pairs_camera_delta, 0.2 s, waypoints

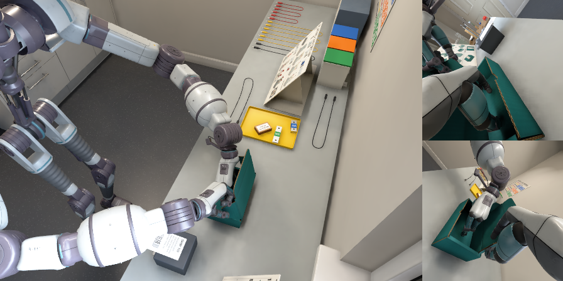R 60 228 1031, 53 54 66, 45 -83 32, 14, tips 22 33 154, 23 81 155, 8 54 94. L 85 212 1198, 36 67 65, 33 -74 58, 47, tips 18 -11 153, 21 -103 154, 9 -54 91. Base. Camera 1878, -1 -61 -79

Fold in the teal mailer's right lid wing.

R: position x=+3 y=+2 z=+4 rotation rx=-0.2 ry=-0.5 rz=+0.3 thumb thumb_x=+1 thumb_y=+3 thumb_z=-1 index index_x=+0 index_y=-1 index_z=+1 middle middle_x=+0 middle_y=+3 middle_z=+7 | L: position x=+1 y=+3 z=+3 rotation rx=+0.1 ry=+0.0 rz=+1.1 grip=-4 thumb thumb_x=+3 thumb_y=-2 thumb_z=+0 index index_x=+1 index_y=+1 index_z=+1 middle middle_x=+0 middle_y=+0 middle_z=-1 | base forward=+0 left=+0 turn_left=+0.1
